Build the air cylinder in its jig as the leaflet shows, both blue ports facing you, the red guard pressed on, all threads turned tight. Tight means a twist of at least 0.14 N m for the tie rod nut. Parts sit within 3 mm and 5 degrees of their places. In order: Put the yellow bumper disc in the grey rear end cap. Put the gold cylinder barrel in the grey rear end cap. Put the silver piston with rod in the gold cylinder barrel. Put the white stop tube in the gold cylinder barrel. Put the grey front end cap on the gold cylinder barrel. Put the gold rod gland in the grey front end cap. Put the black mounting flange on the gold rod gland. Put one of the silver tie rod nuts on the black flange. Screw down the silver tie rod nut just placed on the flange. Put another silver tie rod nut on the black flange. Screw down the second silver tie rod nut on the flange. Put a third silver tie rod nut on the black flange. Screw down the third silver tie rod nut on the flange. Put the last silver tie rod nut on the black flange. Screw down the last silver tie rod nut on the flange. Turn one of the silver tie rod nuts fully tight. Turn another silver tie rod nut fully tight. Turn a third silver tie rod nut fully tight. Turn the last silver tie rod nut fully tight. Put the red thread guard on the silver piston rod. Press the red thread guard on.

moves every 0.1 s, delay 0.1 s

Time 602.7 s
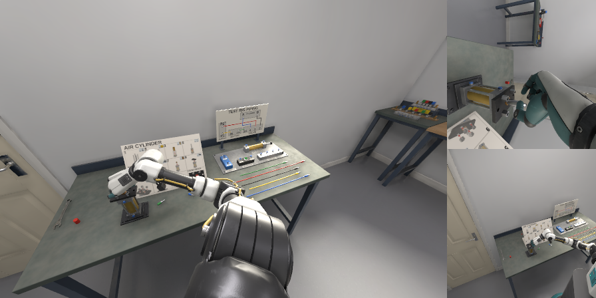C535 R391622360441570540444500417008t518530606i518563608m506543574r490540566l478539559e504607340 E426535

R502499501499480500500
R502499501500479500500
R502499501500479500500
R502499501500479500500
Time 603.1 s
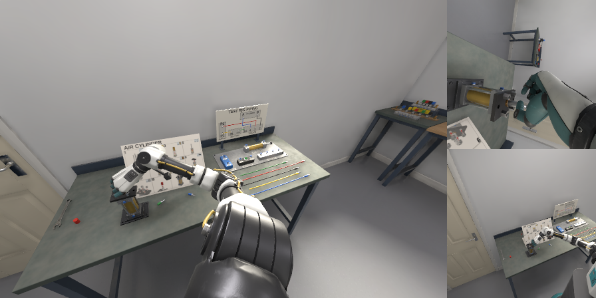C535 R392623361432570519473500404008t518530606i518563608m506543574r490540566l478539559e499601345 E426535

R502499501500480499500
R502499501500481499500
R502499501500482500500
R502499500500486500500
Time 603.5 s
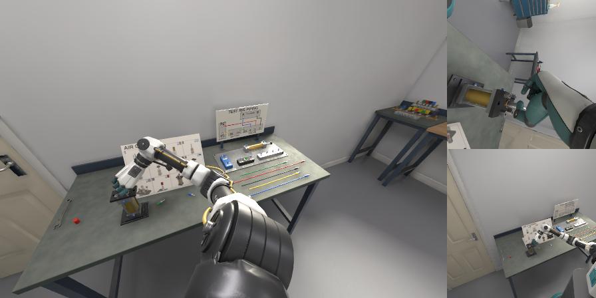C535 R392623361429571500499500400008t518530606i518563608m506543574r490540566l478539559e488599344 E426535

R501498499500491500500
R501498499500496499500
hold
hold
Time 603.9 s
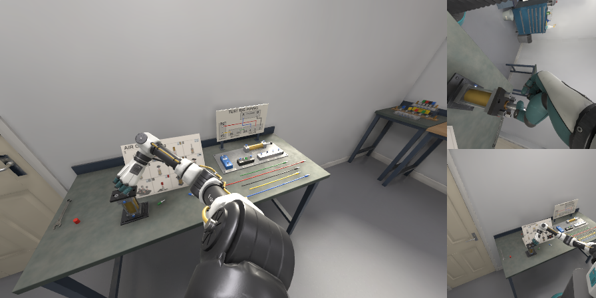C535 R392623361430570492511499401008t518530606i518563608m506543574r490540566l478539559e484598343 E426535

hold
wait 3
R501503498
R501509498501499500500
R500514498
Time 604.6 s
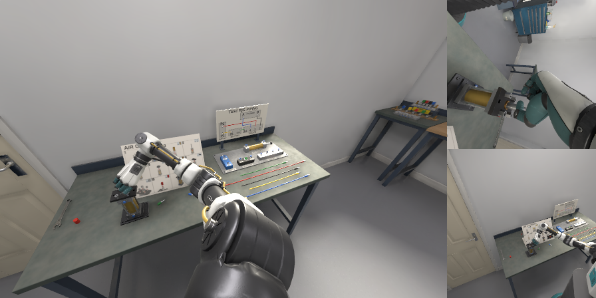C535 R392624361430571492511499401008t518530606i518563608m506543574r490540566l478539559e484599343 E426535

R500516498
R501515498
R501511498
R501505499
